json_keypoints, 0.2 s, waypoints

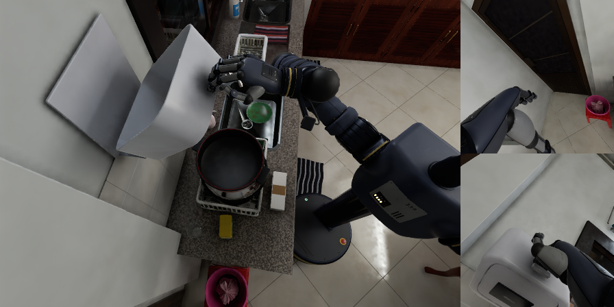R 434 -457 1692, 62 -55 -56, 42 -37 83, 0, tips 55 91 68, 21 72 126, 4 70 125, -13 72 122, -28 74 109. L 536 226 1661, 0 0 -100, -100 0 0, 96, tips 15 12 123, 21 -106 124, 4 -106 125, -13 -107 122, -28 -104 102. Camera 603 -151 2105, -21 -36 -91, -81 58 -4
{"right": {"points": [359.4, -390.8, 1758.5, 430.0, -452.8, 1683.3, 438.4, -460.2, 1699.9], "thumb": [55.0, 91.0, 67.7], "index": [21.4, 71.9, 125.5], "middle": [3.9, 70.2, 124.7], "ring": [-13.2, 72.3, 122.3], "little": [-27.6, 73.6, 109.0]}, "left": {"points": [536.6, 225.9, 1780.7, 478.4, 225.7, 1660.8, 594.4, 225.8, 1660.6], "thumb": [15.1, 12.0, 123.1], "index": [21.1, -105.6, 124.2], "middle": [4.0, -106.2, 125.3], "ring": [-12.5, -106.9, 121.5], "little": [-28.1, -104.4, 102.2]}}

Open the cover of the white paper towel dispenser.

{"right": {"points": [343.3, -387.3, 1761.4, 415.4, -443.3, 1682.9, 424.6, -450.6, 1699.1], "thumb": [55.4, 90.9, 67.9], "index": [22.2, 72.5, 125.5], "middle": [3.9, 69.2, 125.7], "ring": [-12.8, 71.5, 121.7], "little": [-27.9, 73.7, 109.0]}, "left": {"points": [537.1, 225.4, 1780.6, 478.9, 225.2, 1660.7, 594.9, 225.3, 1660.5]}}
